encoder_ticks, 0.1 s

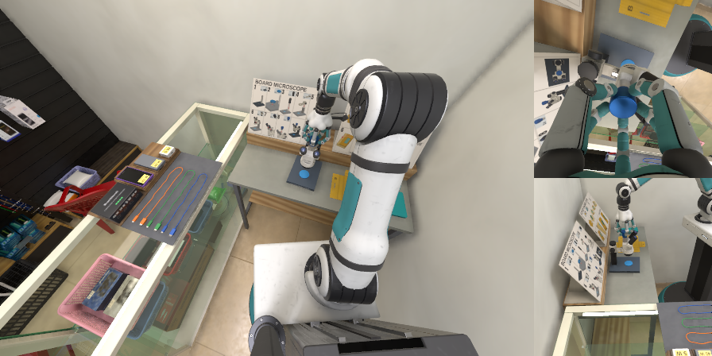R joints 7 25 93 -1 62 -126, 619 -71 275, 0 -1 -100, -49 87 -1, 40, tips 0 -28 146, 26 -8 146, 17 23 146, -17 23 146, -27 -8 147. Torso joints 762. Base. Camera 15 183 847, 57 -3 -82, -5 -100 0
2128,2333,3104,2039,2750,616,40,0,-28,146,26,-8,146,17,23,146,-17,23,146,-27,-8,147,762,0,0,2048

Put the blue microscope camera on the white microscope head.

2127,2316,3095,2039,2775,616,60,0,-39,146,37,-12,146,24,32,146,-23,32,146,-37,-12,147,762,0,0,2048
